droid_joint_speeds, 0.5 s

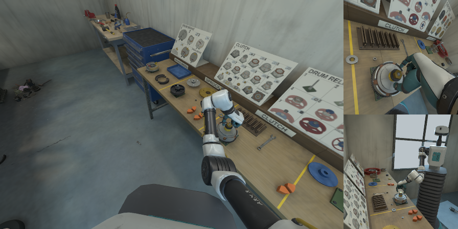R joints 36 -10 67 -46 -103 84, 539 -258 107, 0 0 -100, 1 -100 0, 34, tips 13 14 124, 16 81 125, 6 44 67, -10 43 59, -21 39 53. Torso joints 428. Base. Camera 71 9 678, 65 10 -75, 15 -99 0

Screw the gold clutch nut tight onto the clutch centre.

[-0.09, 0.10, 0.45, 0.04, -0.12, -0.42, 0.58, 0.000, 0.000, 0.000, -0.001, -0.005, 0.001, 0.000, 0.000, 0.007, 0.000, -0.004, 0.011, -0.001, 0.000, 0.005, 0.000, 0.000, 0.000, 0.000]
